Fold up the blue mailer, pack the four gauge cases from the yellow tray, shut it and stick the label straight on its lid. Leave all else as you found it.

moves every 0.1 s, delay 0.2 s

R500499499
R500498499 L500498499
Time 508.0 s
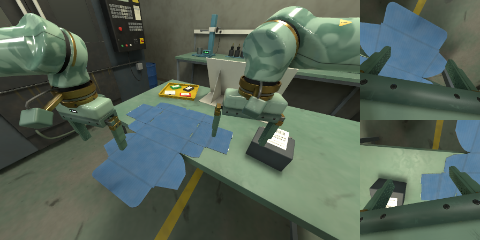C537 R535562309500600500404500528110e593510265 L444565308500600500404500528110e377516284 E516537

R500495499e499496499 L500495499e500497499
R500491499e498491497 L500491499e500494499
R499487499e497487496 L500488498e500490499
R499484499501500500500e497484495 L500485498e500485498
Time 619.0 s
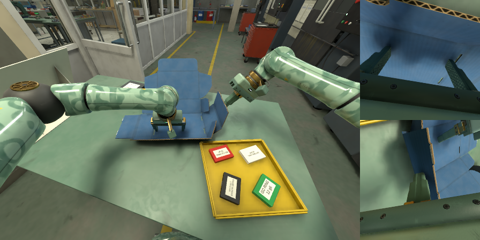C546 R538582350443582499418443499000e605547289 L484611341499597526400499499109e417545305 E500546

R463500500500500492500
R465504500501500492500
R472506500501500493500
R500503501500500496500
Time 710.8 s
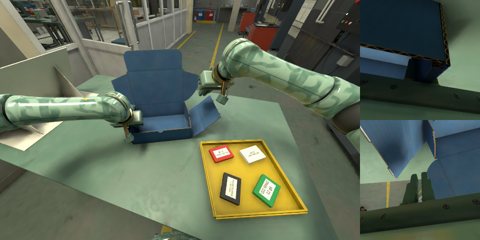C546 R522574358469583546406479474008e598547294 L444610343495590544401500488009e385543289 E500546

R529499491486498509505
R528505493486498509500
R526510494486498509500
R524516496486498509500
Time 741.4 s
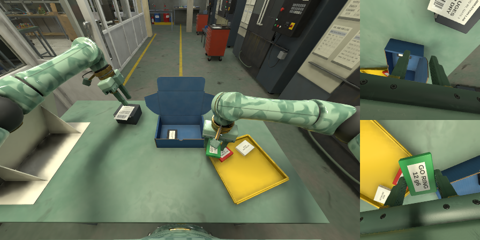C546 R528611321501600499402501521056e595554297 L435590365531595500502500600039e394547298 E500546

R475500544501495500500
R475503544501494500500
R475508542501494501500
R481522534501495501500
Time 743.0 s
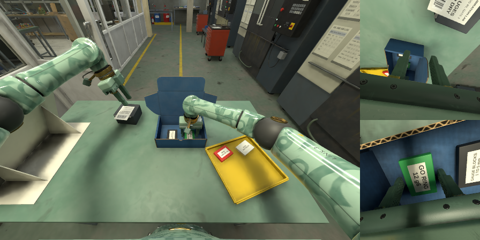C546 R510638352500600500400500502068e562571303 L435590365531595500502500600039e395547298 E500546

hold
hold
hold
R500476500500494501505
R501453499500489501510
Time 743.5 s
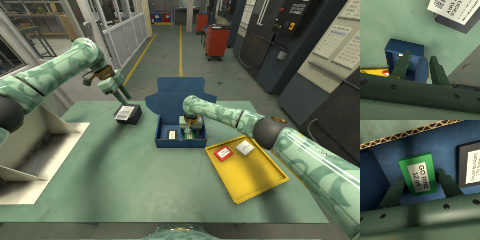C546 R510638352500600500400500502068e562571303 L435590365531595500502500600039e395547298 E500546

R506446496500487500500
R512451490500487499504
R524464480499487500500
R536479471499487500505
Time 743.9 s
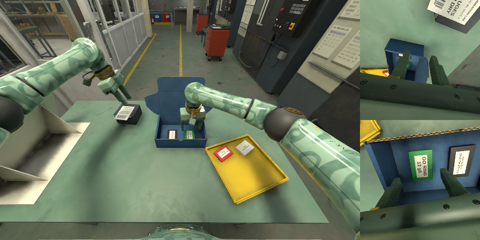C546 R512617350500600501401500484082e570561305 L435590365531595500502500600039e395547298 E500546

R542491466499487500500
R543497465499487500504
R544503466499487499500
R544509469499487499500
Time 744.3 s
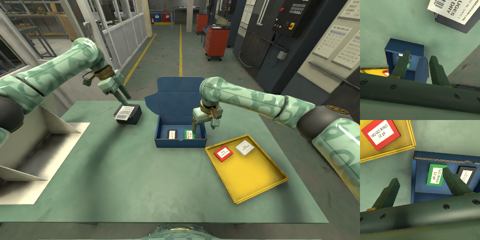C546 R529612336499600501406499465091e591559298 L435590365531595500502500600039e394547298 E500546

R543520478499487500500
R538529488499488500500
R523521495499493499500
R507507498
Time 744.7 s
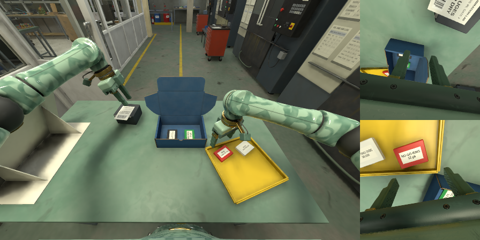C546 R546620327499600500415499448091e607564286 L435590365531595500502500600039e394547298 E500546

hold
R500499499500500500500
hold
hold
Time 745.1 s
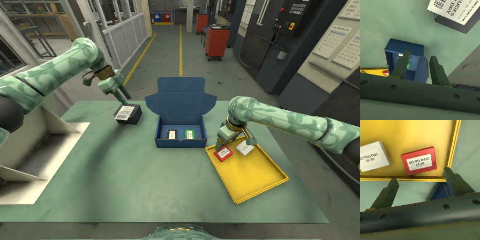C546 R548622326500600500416500446091e608565285 L435590365531595500502500600039e395547298 E500546

R499500499500508500497
R499500498500516500494
R499499498500518500500
R500499498500518500500e500501500
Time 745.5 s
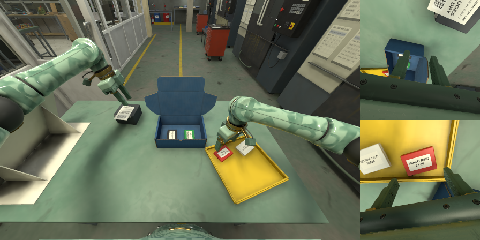C546 R548622326500600500410500456085e608564285 L435590365531595500502500600039e395547298 E500546

R500500498500519500500
R500500498500519500495
R499499498500518500500
R499499498500518500497
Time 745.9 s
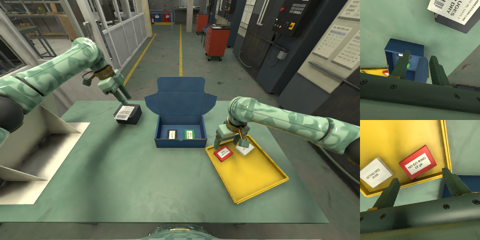C546 R548622325500600500402500480080e608564285 L435590365531595500502500600039e395547298 E500546

R499500498500518500500
R500500498500518500497
R500499498501518500500
R499499498501519500500
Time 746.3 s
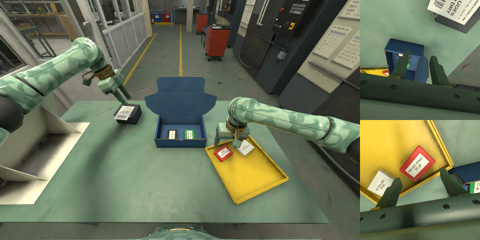C546 R548622325500600500401500512074e608563285 L435590365531595500502500600039e395547298 E500546

R499499498500519500500
R499500498500518500495
R499500498500518500500
R500499498500518500497
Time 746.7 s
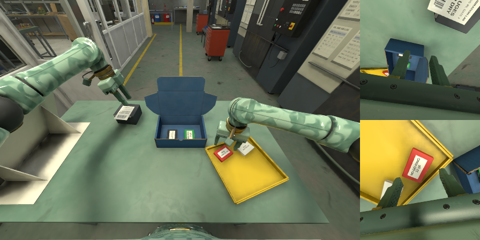C546 R547622324500600500408500539069e609561285 L435590365531595500502500600039e395547298 E500546

R500499498500518500500
R499500498500518500497
R499500498500519500500
R500499498500519500500
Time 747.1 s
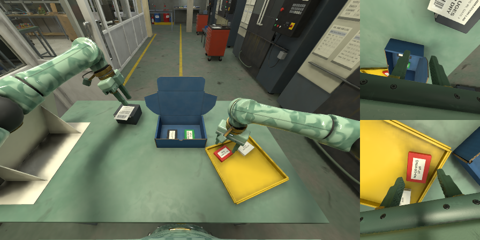C546 R547622323500600500423500563063e609560285 L435590365531595500502500600039e394547298 E500546

R500499498500518500500
R499499498500516500500
R499499498500510500500
R500500499500504500497
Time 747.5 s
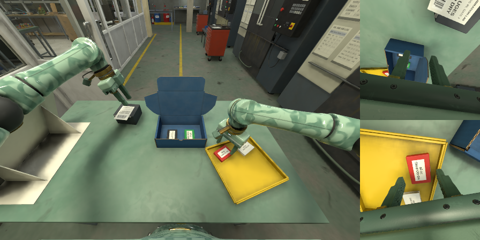C546 R547622323500600500443500582063e609559286 L435590365531595500502500600039e394547298 E500546

hold
hold
hold
hold
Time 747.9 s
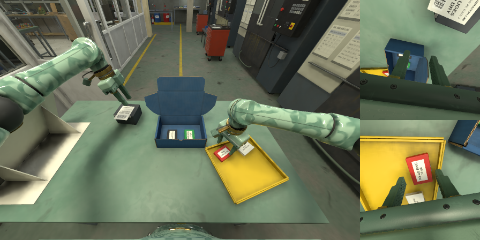C546 R547622323500600500446500584060e609559286 L435590365531595500502500600039e394547298 E500546

R501515499500499500505
R503530499
R502528499
R501519499
R500516499
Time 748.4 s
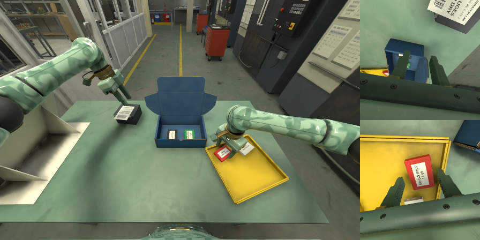C546 R548631322500600500445500584065e608564285 L435590365531595500502500600039e394547298 E500546

R500515499
R500509499
hold
hold
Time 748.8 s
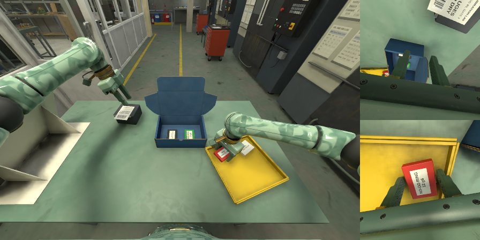C546 R548637322500600500445500584065e607567284 L435590365531595500502500600039e394547298 E500546

R500499500500500500494
hold
R500499500500500500494
R500499499
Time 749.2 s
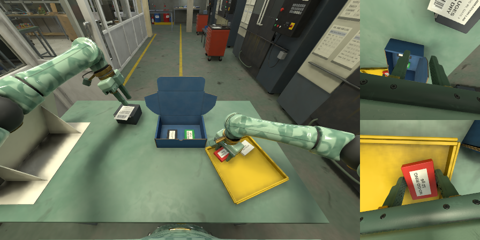C546 R548637323500600500445500584059e607567284 L435590365531595500502500600039e394547298 E500546

R500499499500500500494
hold
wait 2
R500477500501494500500
R499455500501488500500
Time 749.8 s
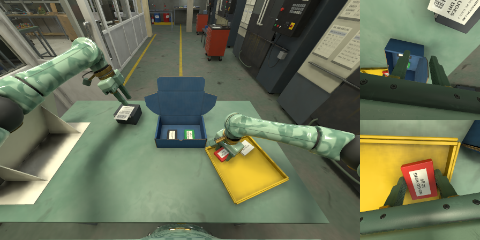C546 R548637322500600500445500584056e607567284 L435590365531595500502500600039e394547298 E500546

R494448500500486500500
R486451501499486500500
R471464506499485500500
R458479511500485500500e466495527
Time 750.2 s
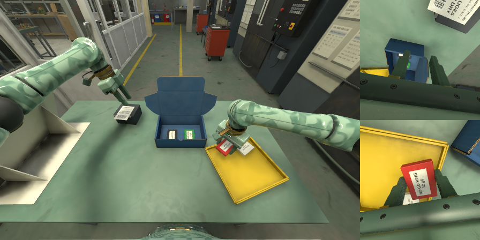C546 R545617323500600501430499572056e608557287 L435590365531595500502500600039e394547298 E500546

R453490516500486500500e458502528
R452496520500486500500e456504525
R453499522501486500500
R453499522501486500500
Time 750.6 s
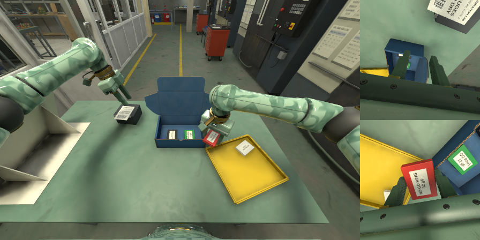C546 R526612330500600499416501554056e591556299 L435590365531595500502500600039e395547298 E500546

R453499522501486501500
R453499523501486501500
R453501523501486500500
R454503522501486500500
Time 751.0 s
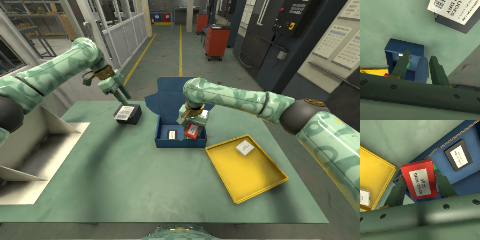C546 R505612340500600499406501535056e569557306 L435590365531595500502500600039e395547298 E500546

R459514519501486501500
R467527515501486501500
R482540508502486501500
R495545503502487501500
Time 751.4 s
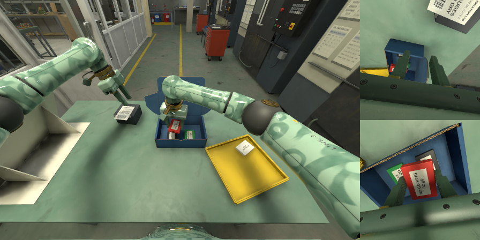C546 R487618348500600499401501515056e545561305 L435590365531595500502500600039e395547298 E500546

R501534501501491500500
R501518500
R501509499
R501507499500500500512
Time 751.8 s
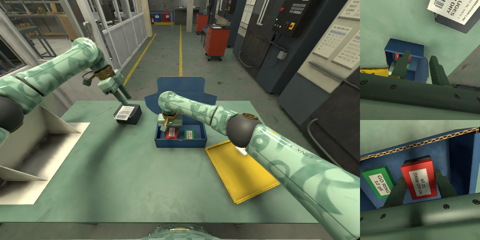C546 R486632349500600500400500502056e540568302 L435590365531595500502500600039e394547298 E500546

R501504500
R500501500
hold
hold
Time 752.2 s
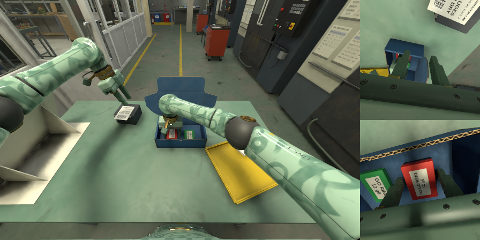C546 R486634349500600500400500501068e540569302 L435590365531595500502500600039e395547298 E500546

hold
R500478500500506500500
R502456500501511500500
R510450497501513500500
R520456494500513500500
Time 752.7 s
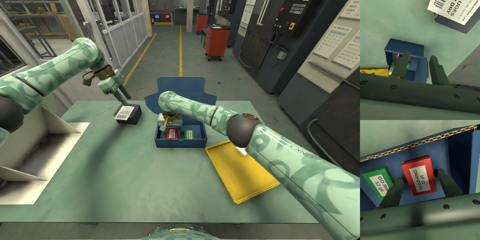C546 R486625349500600501400500510068e543565304 L435590365531595500502500600039e395547298 E500546

R533470490499512500500
R545485486499512500500
R551495485499513500500
R552498484499513500500
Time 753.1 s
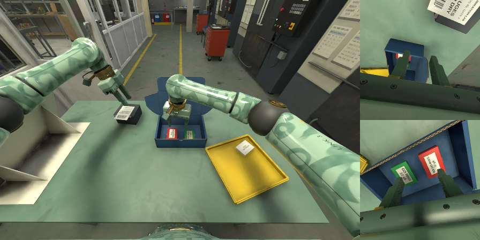C546 R499612345500600501404499528068e561559306 L435590365531595500502500600039e395547298 E500546

R551499484499513499500
R551500484499513499503
R552501484499513500500
R552501485499513500500
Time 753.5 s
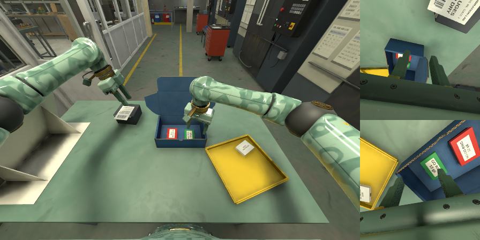C546 R518611339500600501410500544068e579558304 L435590365531595500502500600039e395547298 E500546

R552503487499512499500
R552506490500512499500e539503473
R552509493500513500500
R552511496499513500500
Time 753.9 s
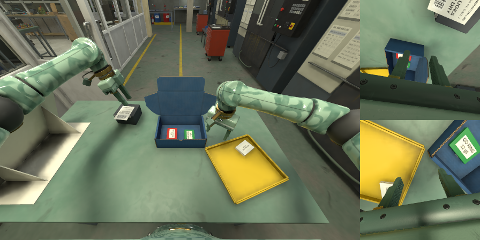C546 R543613333500600501421499562071e603558291 L435590365531595500502500600039e395547298 E500546

R552512498499513499500
R551513498500512499500
R551513498500512500500
R548512499500512499500
